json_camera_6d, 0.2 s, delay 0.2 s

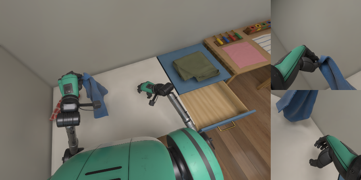R 60 29 868, -5 42 91, -80 -57 22, 52, tips 15 13 124, 21 80 125, 4 80 125, -13 80 122, -28 83 110. L -261 -56 600, -11 -30 95, 21 93 32, 1, tips 19 -37 125, 22 -54 127, 1 -52 126, -13 -47 122, -28 -49 109. Base. Camera 1714, -9 -51 -86
{"right": {"position": [0.060, 0.029, 0.868], "rotation": [-0.604, 0.711, -0.360, -0.795, -0.566, 0.216], "gripper": 0.052, "thumb": [0.015, 0.013, 0.124], "index": [0.021, 0.080, 0.125], "middle": [0.004, 0.080, 0.125], "ring": [-0.013, 0.080, 0.122], "little": [-0.028, 0.083, 0.110]}, "left": {"position": [-0.261, -0.056, 0.600], "rotation": [0.971, -0.234, 0.042, 0.210, 0.925, 0.316], "gripper": 0.001, "thumb": [0.019, -0.037, 0.125], "index": [0.022, -0.054, 0.127], "middle": [0.001, -0.052, 0.126], "ring": [-0.013, -0.047, 0.122], "little": [-0.028, -0.049, 0.109]}, "base": [0.000, 0.000, 0.000]}

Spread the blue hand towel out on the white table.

{"right": {"position": [0.060, 0.029, 0.868], "rotation": [-0.604, 0.711, -0.359, -0.795, -0.566, 0.216], "gripper": 0.052, "thumb": [0.015, 0.013, 0.124], "index": [0.021, 0.080, 0.125], "middle": [0.004, 0.081, 0.125], "ring": [-0.013, 0.081, 0.122], "little": [-0.028, 0.083, 0.110]}, "left": {"position": [-0.261, -0.056, 0.600], "rotation": [0.971, -0.234, 0.043, 0.209, 0.925, 0.317], "gripper": 0.000, "thumb": [0.021, -0.079, 0.101], "index": [0.018, -0.025, 0.113], "middle": [0.005, -0.038, 0.119], "ring": [-0.013, -0.048, 0.122], "little": [-0.027, -0.049, 0.109]}, "base": [0.000, 0.000, 0.000]}
